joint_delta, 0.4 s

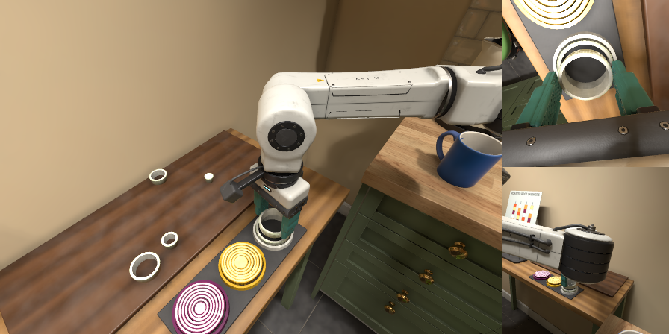R joints 69 86 -96 116 -97 86 -44, 697 -68 53, 0 0 -100, 100 4 0, 61. Torso joints 384. Base. Camera 507 143 460, 56 -45 -69, -63 -78 0

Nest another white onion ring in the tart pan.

R500478486497470498501510 T502 B500500500
